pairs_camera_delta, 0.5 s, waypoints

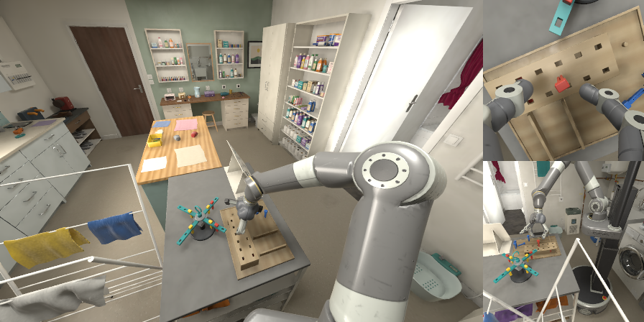R -4 295 785, -22 74 64, 13 -63 77, 55, tips 0 -49 176, 30 120 161, 0 30 178, -30 120 161. Base. Camera 1738, 0 -81 -58

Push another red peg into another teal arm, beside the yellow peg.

position x=-1 y=+2 z=+2 rotation rx=-1.6 ry=+20.1 rz=+5.9 grip=-32 thumb thumb_x=+0 thumb_y=+23 thumb_z=+0 index index_x=+0 index_y=+4 index_z=-4 middle middle_x=+0 middle_y=-10 middle_z=+0 ring ring_x=+0 ring_y=+5 ring_z=-5 | base forward=+0 left=+0 turn_left=+0.0
